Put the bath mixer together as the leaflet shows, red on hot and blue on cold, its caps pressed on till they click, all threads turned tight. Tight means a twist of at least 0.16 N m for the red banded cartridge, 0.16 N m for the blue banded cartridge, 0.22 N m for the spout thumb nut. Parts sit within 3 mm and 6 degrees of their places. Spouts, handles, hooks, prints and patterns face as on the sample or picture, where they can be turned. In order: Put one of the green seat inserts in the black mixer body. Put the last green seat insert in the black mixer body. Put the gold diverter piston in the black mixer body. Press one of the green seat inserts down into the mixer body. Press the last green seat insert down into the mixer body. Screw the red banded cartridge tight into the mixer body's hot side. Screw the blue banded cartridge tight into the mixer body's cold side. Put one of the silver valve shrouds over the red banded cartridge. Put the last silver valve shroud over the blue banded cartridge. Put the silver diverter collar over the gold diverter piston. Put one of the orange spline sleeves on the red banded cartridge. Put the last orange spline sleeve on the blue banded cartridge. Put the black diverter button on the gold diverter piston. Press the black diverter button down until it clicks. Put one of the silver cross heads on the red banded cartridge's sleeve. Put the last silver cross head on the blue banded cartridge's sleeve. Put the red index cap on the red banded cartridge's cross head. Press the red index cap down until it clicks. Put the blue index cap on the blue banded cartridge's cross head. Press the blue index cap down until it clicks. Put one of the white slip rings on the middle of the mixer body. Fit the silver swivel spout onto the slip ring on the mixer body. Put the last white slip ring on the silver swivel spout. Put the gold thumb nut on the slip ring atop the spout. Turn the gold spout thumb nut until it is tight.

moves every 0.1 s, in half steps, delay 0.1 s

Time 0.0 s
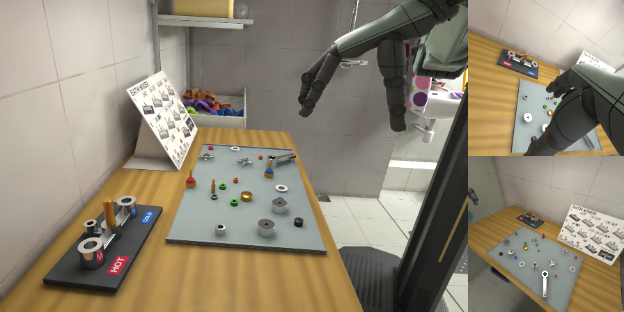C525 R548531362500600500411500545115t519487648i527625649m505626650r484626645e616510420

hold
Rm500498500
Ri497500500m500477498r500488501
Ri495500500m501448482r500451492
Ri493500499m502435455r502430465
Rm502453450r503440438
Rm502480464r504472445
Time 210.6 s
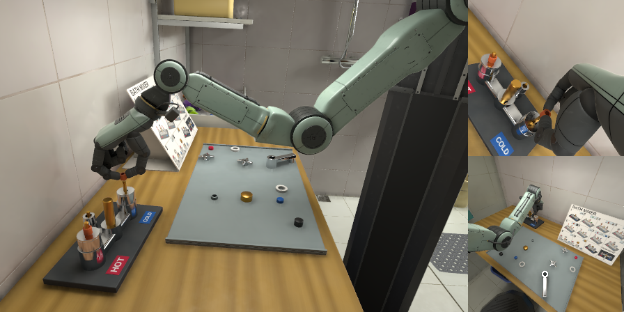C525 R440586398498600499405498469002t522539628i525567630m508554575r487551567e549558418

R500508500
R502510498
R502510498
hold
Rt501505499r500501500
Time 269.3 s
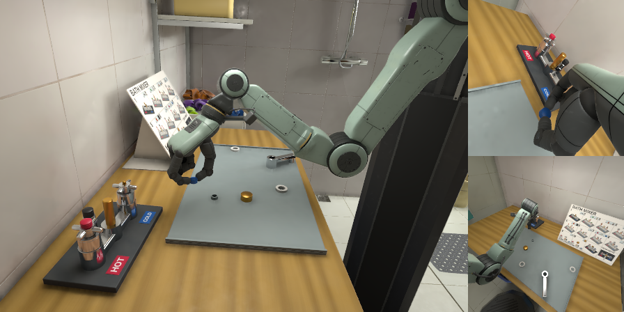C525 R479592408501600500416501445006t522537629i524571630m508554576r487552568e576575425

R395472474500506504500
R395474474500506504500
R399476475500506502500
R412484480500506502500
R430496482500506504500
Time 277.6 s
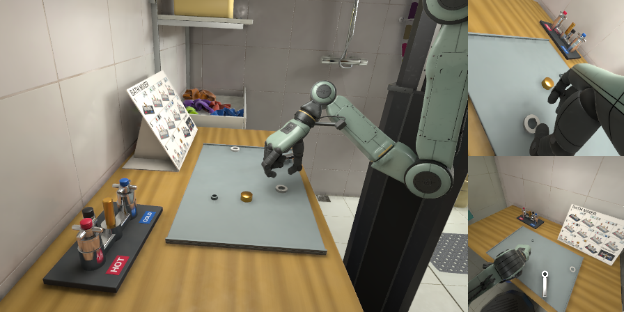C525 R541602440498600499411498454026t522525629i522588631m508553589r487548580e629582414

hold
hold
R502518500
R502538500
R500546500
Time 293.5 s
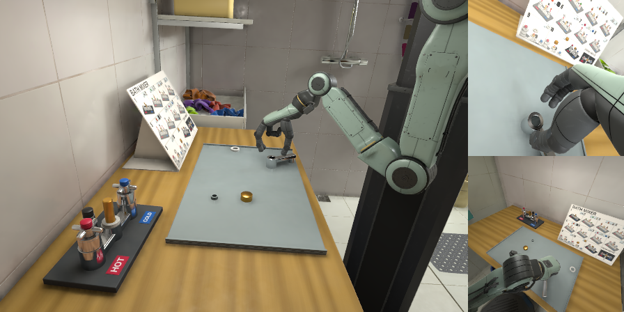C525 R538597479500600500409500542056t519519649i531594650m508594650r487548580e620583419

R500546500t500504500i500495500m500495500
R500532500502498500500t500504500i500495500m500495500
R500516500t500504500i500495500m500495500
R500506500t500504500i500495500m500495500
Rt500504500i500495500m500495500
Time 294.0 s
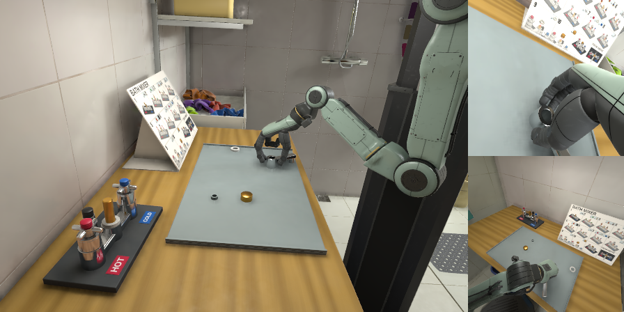C525 R538606479500600500409500541042t520525649i531586650m508586650r487548580e624583415

Rt500504500i500495500m500495500
Rt500505500i500495500m500495500
Rt500505500i500495500m500495500
Rt500501500i500495500m500495500
Rt500507498i500496499m500497499r500500499
Rt502525493i499489497m499490496r500500497
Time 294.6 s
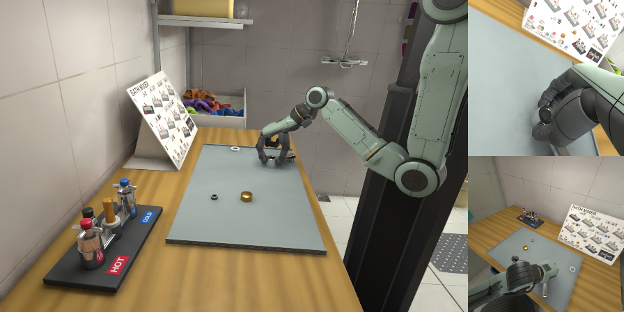C525 R538606479500600501409500541030t520529649i531579650m508578650r487548580e624583415

Rt504540485i498483494m499484492r500500496
Rt505543482i497480492m499481491
Rt505543482i496478492m499479490r500500496
Rt504542483
Rt504541483r500500497
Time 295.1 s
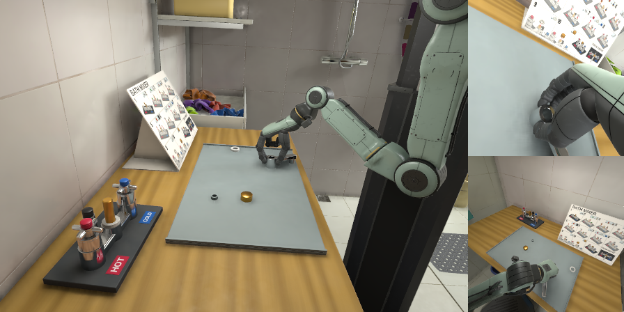C525 R538606479500600501409500541025t520533648i531578650m507577650r487549576e624583415

Rr500501497
hold
Rm500480491r500501497
hold
Rr500501497
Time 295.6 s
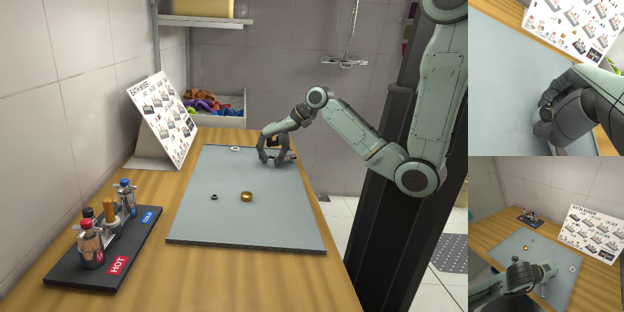C525 R538606479500600501409500541025t520533648i530578650m507577649r487550571e624583415

hold
hold
R489496487t503541483r500501499
R475490474
R458484458500504500500
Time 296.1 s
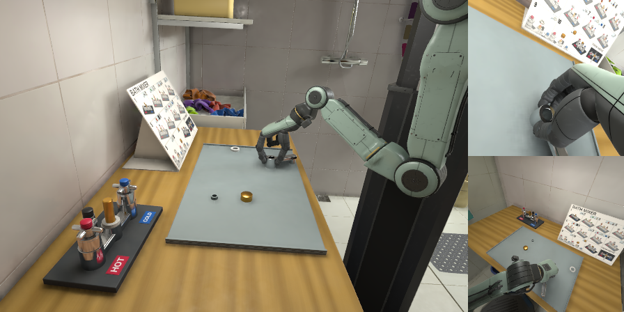C525 R537606478500600501409500541025t520533648i530578650m506577649r486551568e624583415

R445482445500508500500
R440478437500510500500
R438476436498510500500
R436476436498512500500
R433478432500512500500
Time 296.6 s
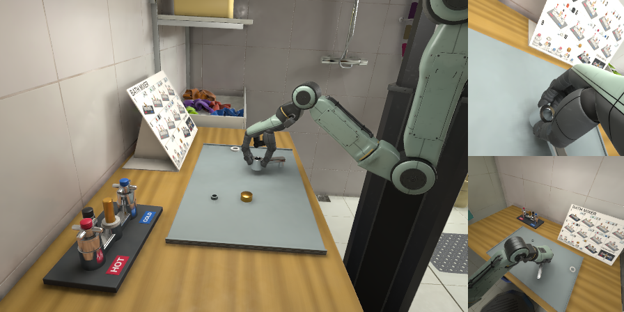C525 R525601465500600501412500547025t520533648i530578650m506577650r486551567e621583421

R431476428500512500500
R427474427498512500500
R425474425498514500500
R424474423500514500500
R424474423500512500500
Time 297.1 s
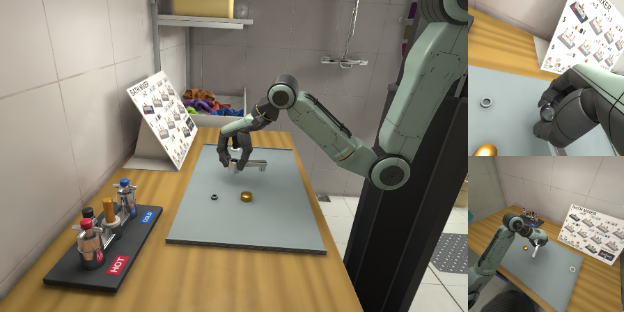C525 R505595446500600500418500558025t520533648i530578650m506577650r486551567e603582424

R424474423498512500500
R424474423498514500500
R424472423500514500500
R425472425500514500500t502541483
R425474425500514500500
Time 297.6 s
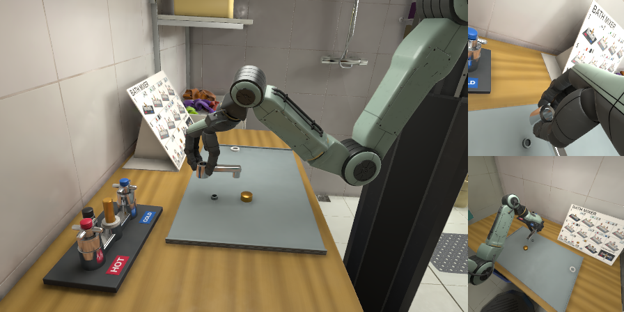C525 R482588422501600501428500569025t520533648i530578650m506577650r486551567e579576416

R426474423500514500500
R426472423498512502500
R424472423498512502500
R425472425500514500500
R429474426500514500500
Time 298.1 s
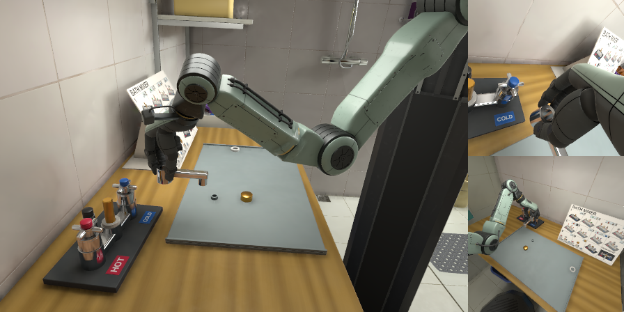C525 R461581401500600501438500578025t519533648i530578650m506577650r486551567e557562403

R436478434498512502500
R440480441498510502500
R449486449498508500500
R454494456498510500500
R465504465500508500500
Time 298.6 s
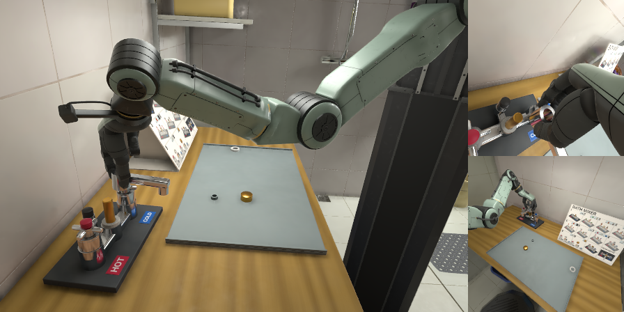C525 R444575383501600501447500585025t519533648i530578650m506577650r486551567e540541391

R482514480
R495518494498500502500
hold
hold
hold
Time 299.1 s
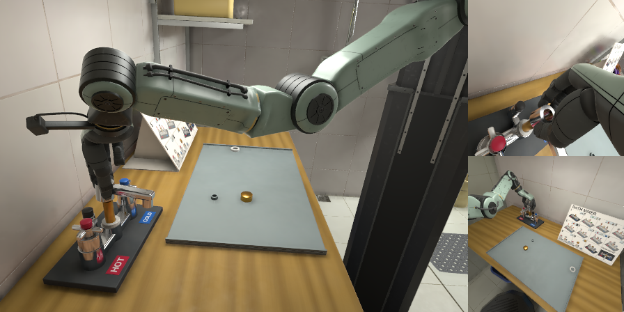C525 R439578378500600500450500587025t519533648i530578650m506577650r486551567e536534388

hold
R500504500503492494500
R500508502505486491500
R498508502503490494500
R500508500
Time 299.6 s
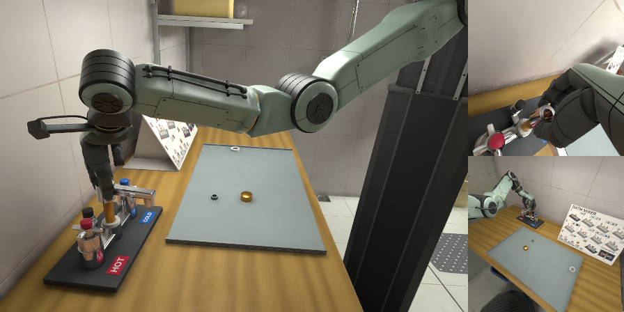C525 R439579378503600502446500584025t519533648i530578650m506577650r486551567e536533388

R502506500
R502508500
R500504500
hold
hold
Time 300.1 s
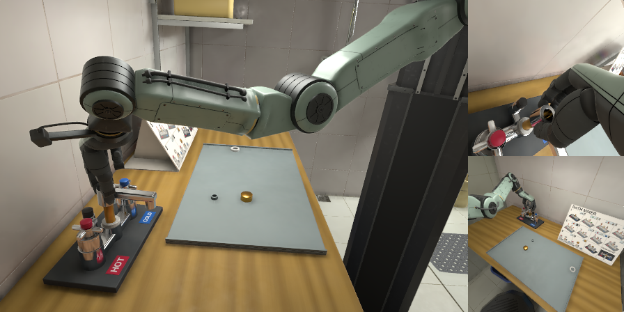C525 R439582378504600503445500583025t519533648i530578650m506577650r486551567e536533388

R500506500
R500512500
R500516502
R500516502
R502520502
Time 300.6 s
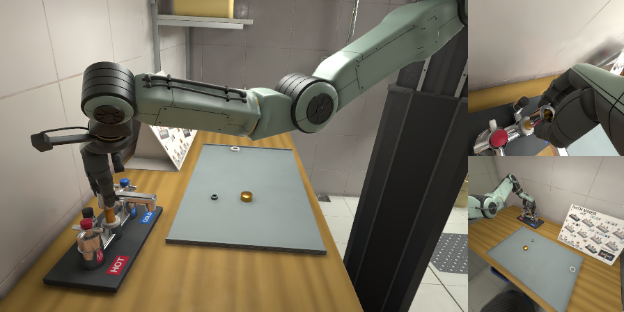C525 R439583378504600503445500583025t519533648i530578650m506577650r486551567e536533388

R502528502
R500532502
R500532500t503541483i497477492m501479490
R502532502
R502530502
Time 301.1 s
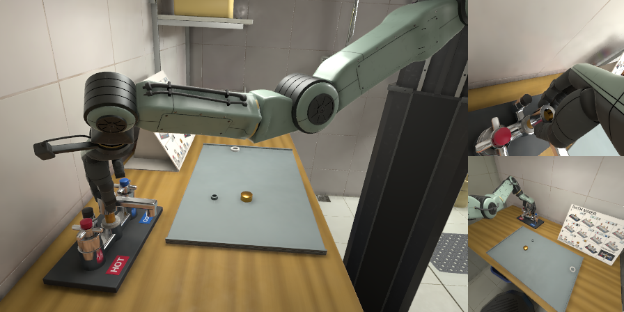C525 R439587378503600503445500583025t518533648i530577650m508577650r486551567e536534388

R502530502
R502530500
R502532500
R502532502
R502530502
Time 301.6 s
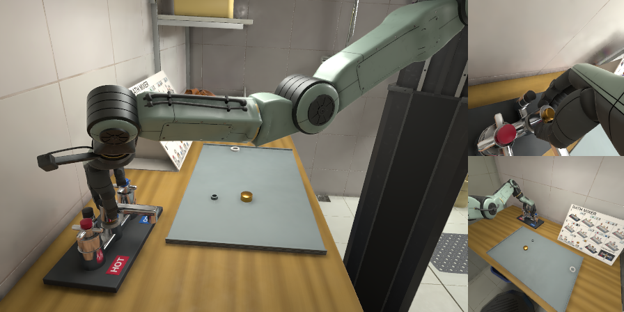C525 R439591378503600503445499583025t518533648i531577650m509577650r486551567e536534388

R502530502
R502524502
hold
Rt505542483m498480491
hold
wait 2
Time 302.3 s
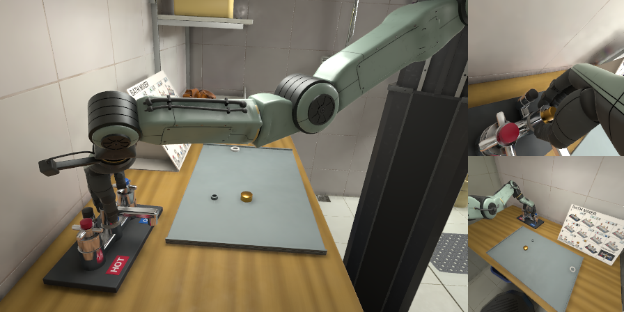C525 R439593378503600503445499583025t517533648i530577650m507577649r486551567e536534388

hold
hold
R502512502t507542483m500479490
R500502500
R500498500
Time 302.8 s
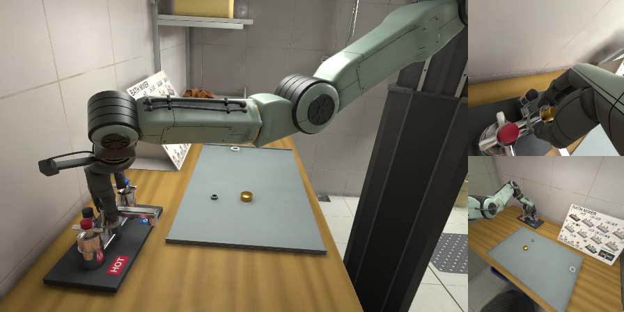C525 R439593378503600503444500583025t518533648i530577650m507577649r486551567e536534388

R500496500
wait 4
R500494500
hold
hold
R500498500
hold
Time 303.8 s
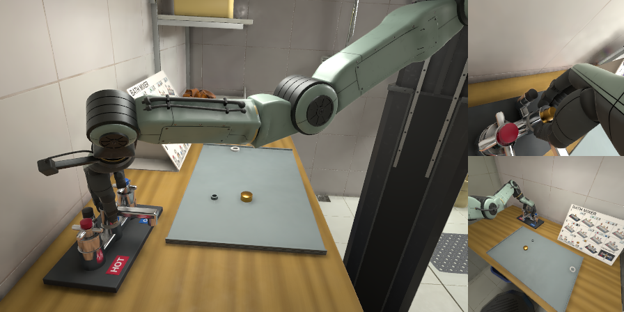C525 R439593378504600503444500583026t518532648i530577650m508577649r486551567e536534388

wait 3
Rt507542483
hold
hold
R500500500t505531490i498484495m499485494
Rt501509498i499495499m500496499
Rt500499500i500501500m500501500
hold
Ri500501500
Rt500500499m500501500
Rt500498500i499503500m500503500
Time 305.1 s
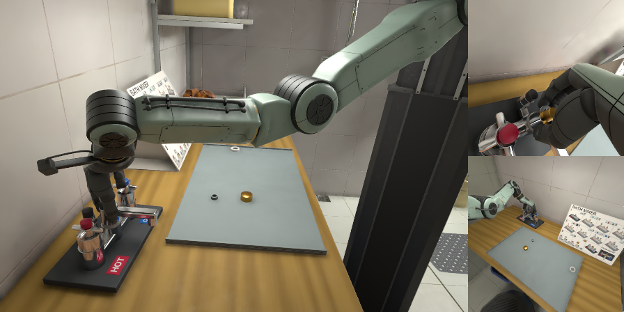C525 R439593378504600503445500583030t518529649i531579650m508579650r486551567e536534388

Rt501494500i499508500m500507500r500498504
Ri499510499m500508499r500499506
Rt501497500i500505500m500505500r500499506
Ri501501500r500499507
Rt500501500r500499506
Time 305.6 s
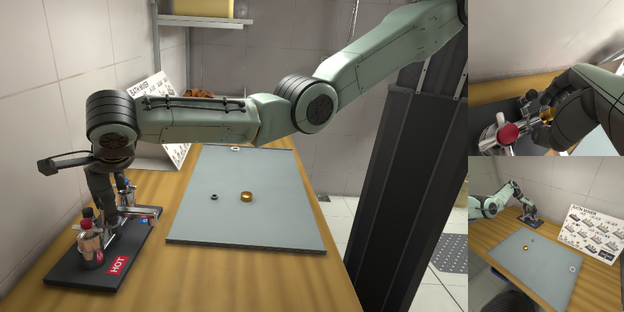C525 R439593378504600503445500583044t519524648i530588650m508587650r487550574e536534388

Rr500499505
hold
Rt500501500
hold
R500494500
R500474500
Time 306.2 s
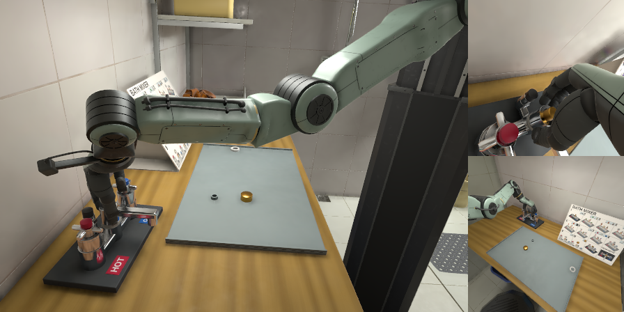C525 R439593378504600503445500583042t519525649i531587650m508587650r487549580e536534388

R500454500
R500446500
R500452500
R500474500
R500494500
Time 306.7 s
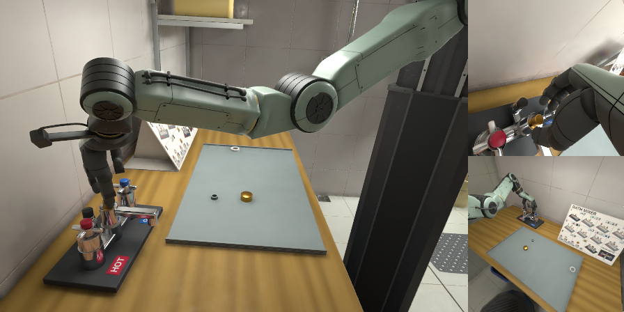C525 R439581378504600503445500583042t519526649i531587650m508587650r487549580e535533388

R500500500
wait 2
Rt500495501i499507502m499494497
Rt500483502i496520502m498476482
Rt500471501i493530500m499469463
Rt500470499i493529497m501474448
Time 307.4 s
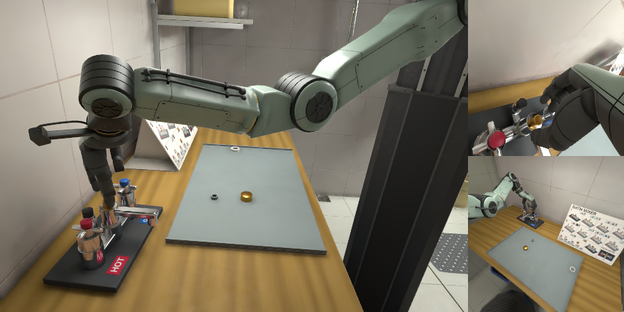C525 R439581378504600503445500583048t519520650i530595652m507578644r487549580e535533388

Rt501477497i493519496m501488463
Rt500489497m501497482
Rm500500494
Rm500501495
Rt500499500i499500500
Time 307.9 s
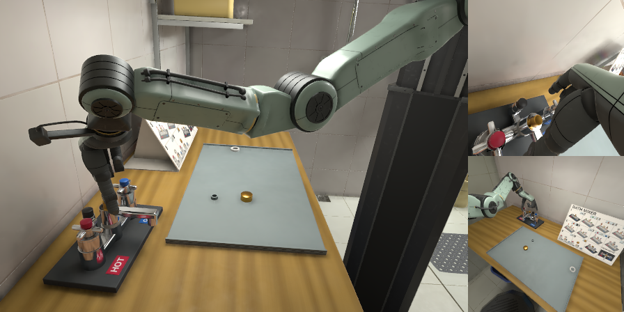C525 R439581378504600503445500583081t519488648i520625648m508552593r487549580e535533388

hold
hold
R507482513t500506502i500493502
R515468529t500509501i500490502
R525478550500498502500t500511501i500488501
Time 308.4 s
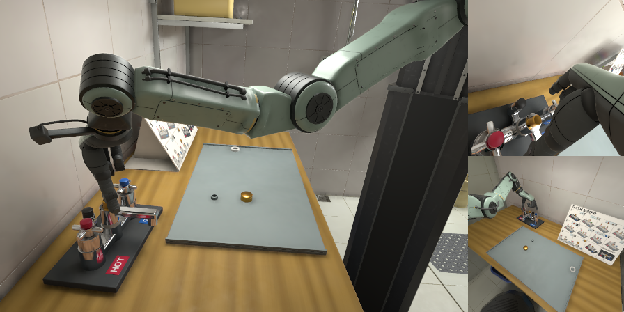C525 R439580379504600503445500583081t519488648i520624649m508553589r487549580e536534388

R534494567500494500500t500510500i500489500
R539508577500492500500t500510500i500490500
R542512582500488500500t500511500i500490499
R544516588500484500500t500510499i500489493
R547516590500482500500t500510493i501489487
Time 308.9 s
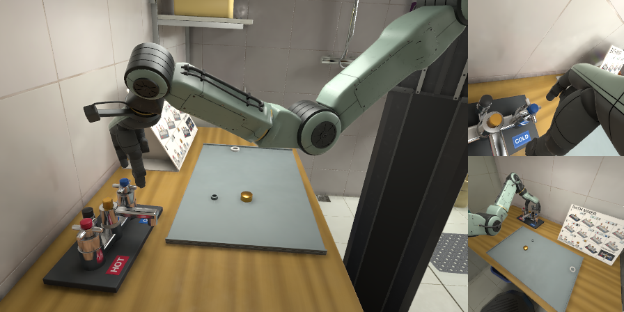C525 R447578395503600503440500580057t520503649i520607650m508553589r487549580e545551400

R547516592500482500500t501510486i502490483
R547516592500484500500t502509483i502494489
R547516592500484500500t501505489i501497493
R545516592502484500500t501505493i500498498
R545516592502484500500t500505498i500497500
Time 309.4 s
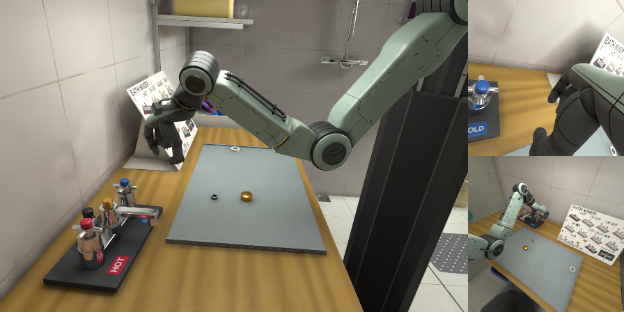C525 R461582423501600502427500568032t522521632i522590632m508553589r487549580e560566415

R547516590500482500500t500500499i500499500
R547516590500482500500t500500499i500499499
R547516592500484500500t500504499i501494498m500500498r500500498
R547516592500484500500t500501499i500500499m500499500r500500501
R547516590500484500500i500502500r500500501
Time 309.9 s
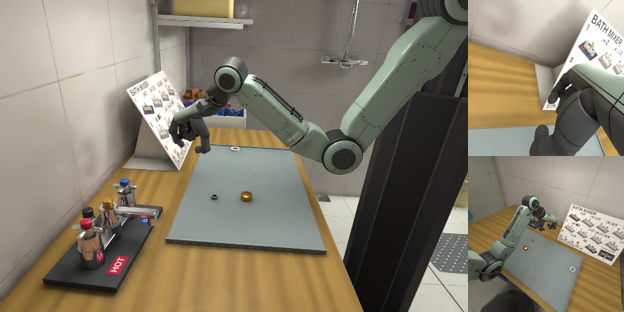C525 R472586445501600503417499556028t522523630i522587630m508553589r487549580e574574427

R547516592500484500500m500500501r500500501
R545516592498482500500
R547516592498482500500
R547516592500484502500
R547516590500484500500
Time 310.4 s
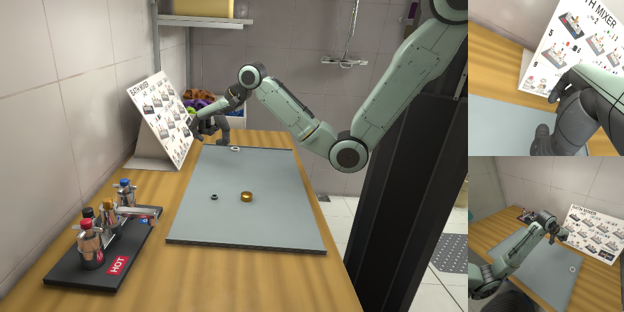C525 R486591473500600501408499540027t522524629i522588630m508553589r487549580e585577436

R547514590500484500500
R545514592500484500500
R545516592500484500500
R544518588500484500500
R542520580500484502500
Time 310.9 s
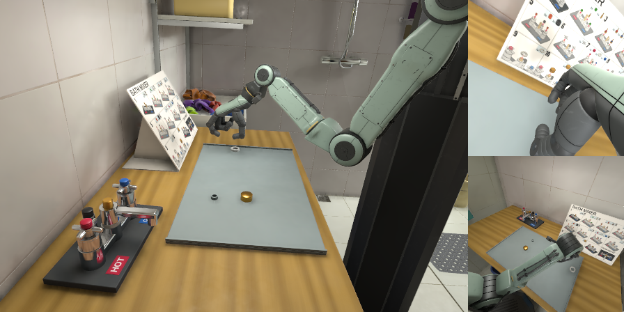C525 R499595499499600501403499524027t522524629i522588630m508553589r487549580e589577446

R532524561500488502500
R519530536
R508526517502500498500
R502514504
hold
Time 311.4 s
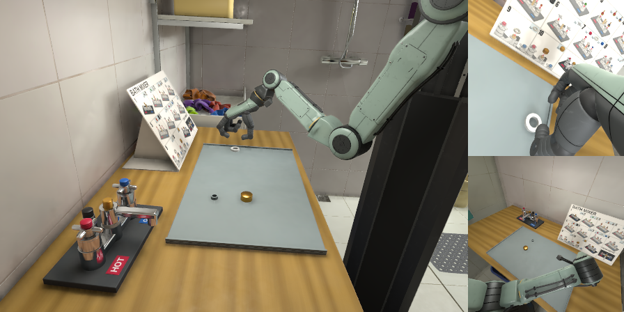C525 R506602513498600500401498516027t522524629i522588630m508553589r487549580e591576452

hold
hold
R500520500
R500538500
R502548500
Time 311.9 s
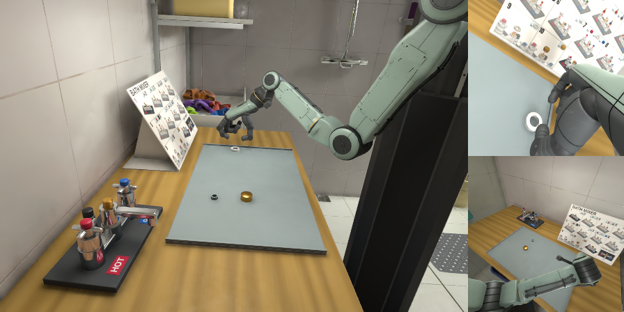C525 R506604513499600501401499516027t522524629i522588630m508553589r487549580e591576452

R502546500
R500532500
R500516500
hold
hold
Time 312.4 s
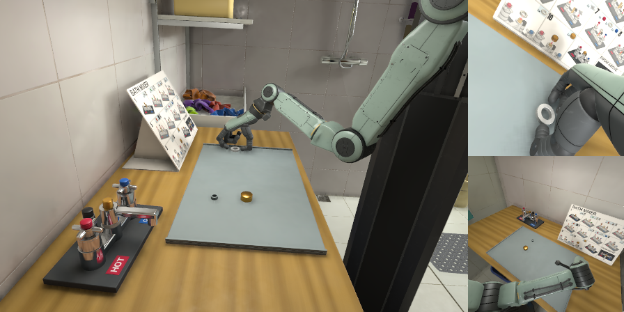C525 R506614513499600501401499516027t522524629i522588630m508553589r487549580e593577450

Rt501503500i500497501
Rt500505500i500496501
hold
Rt500504500i500495500
Ri501495500
Ri501495500
